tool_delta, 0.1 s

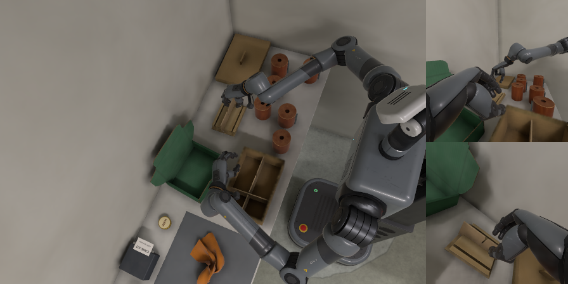R -104 1328 718, -7 100 -4, -94 -6 34, 26, tips 17 25 123, 25 68 124, 6 68 125, -13 40 66. L -94 1262 424, 52 69 51, 32 39 -86, 26, tips 17 -25 123, 25 -68 125, 6 -68 125, -13 -40 66. Base. Camera 1468, -13 92 37, 99 14 0

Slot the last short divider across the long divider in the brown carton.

R477518500500497500501t500500501i500500500m500500500r500500500 L506482500511511490501t500500500i500499500m500500500r500500500 B500500500
